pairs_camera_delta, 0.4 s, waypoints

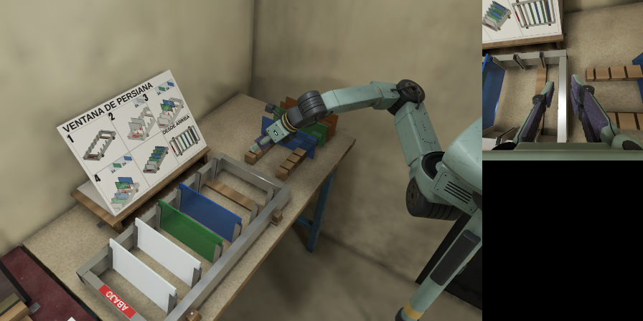R 58 -51 1142, -58 41 71, 58 -41 71, 30. Camera 890, 2 -75 -67

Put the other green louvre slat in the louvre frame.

position x=+94 y=-73 z=+88 rotation rx=+3.3 ry=+2.0 rz=-1.3
